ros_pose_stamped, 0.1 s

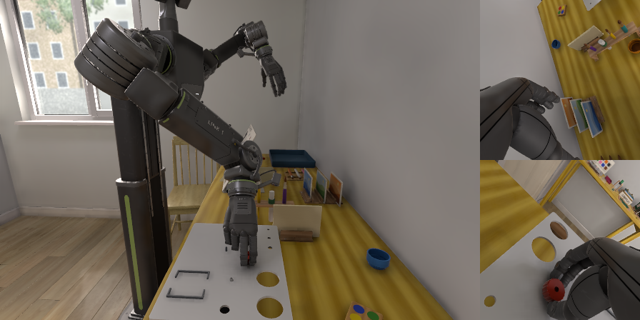R 408 -439 101, 0 0 -100, 17 -98 0, 21, tips 6 22 104, 20 56 105, 4 55 105, -8 33 49, -18 34 45. L 404 102 439, 6 47 -88, -56 74 36, 81, tips 13 10 103, 18 -89 104, 3 -90 105, -11 -90 102, -24 -88 86. Base. Camera 472 -848 406, -19 95 -25, 98 19 0
right_pose: {position: {x: 0.4077, y: -0.4395, z: 0.1008}, orientation: {x: 0.996, y: 0.087, z: 0.000, w: 0.002}}
right_gripper: {position: 0.0210}
right_thumb: {thumb_x: 0.0060, thumb_y: 0.0219, thumb_z: 0.1041}
right_index: {index_x: 0.0202, index_y: 0.0560, index_z: 0.1050}
right_middle: {middle_x: 0.0044, middle_y: 0.0550, middle_z: 0.1047}
right_ring: {ring_x: -0.0079, ring_y: 0.0334, ring_z: 0.0493}
right_little: {little_x: -0.0180, little_y: 0.0336, little_z: 0.0445}
left_pose: {position: {x: 0.4036, y: 0.1015, z: 0.4394}, orientation: {x: -0.279, y: 0.928, z: 0.224, w: 0.101}}
left_gripper: {position: 0.0806}
left_thumb: {thumb_x: 0.0127, thumb_y: 0.0104, thumb_z: 0.1033}
left_index: {index_x: 0.0177, index_y: -0.0890, index_z: 0.1043}
left_middle: {middle_x: 0.0033, middle_y: -0.0895, middle_z: 0.1052}
left_ring: {ring_x: -0.0105, ring_y: -0.0901, ring_z: 0.1021}
left_little: {little_x: -0.0236, little_y: -0.0879, little_z: 0.0857}
base: {forward: 0.0000, left: 0.0000, turn_left: 0.000}

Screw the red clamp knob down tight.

right_pose: {position: {x: 0.4082, y: -0.4393, z: 0.1009}, orientation: {x: 0.980, y: 0.199, z: 0.000, w: 0.001}}
right_gripper: {position: 0.0258}
right_thumb: {thumb_x: 0.0070, thumb_y: 0.0189, thumb_z: 0.1041}
right_index: {index_x: 0.0202, index_y: 0.0590, index_z: 0.1050}
right_middle: {middle_x: 0.0044, middle_y: 0.0571, middle_z: 0.1047}
right_ring: {ring_x: -0.0080, ring_y: 0.0334, ring_z: 0.0494}
right_little: {little_x: -0.0178, little_y: 0.0336, little_z: 0.0447}
left_pose: {position: {x: 0.4027, y: 0.1015, z: 0.4398}, orientation: {x: -0.279, y: 0.928, z: 0.224, w: 0.102}}
base: {forward: 0.0000, left: -0.0001, turn_left: 0.000}
